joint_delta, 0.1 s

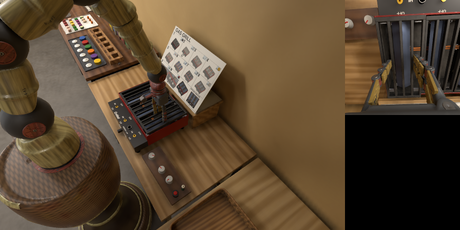R joints 7 14 46 99 0 21 7, 493 -55 152, 1 0 -100, 23 97 0, 60. Torso joints 395. Base. Camera 79 -542 946, 45 43 -78, 69 -72 0

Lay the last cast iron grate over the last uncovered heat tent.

R500507504496498492501490 B500500500
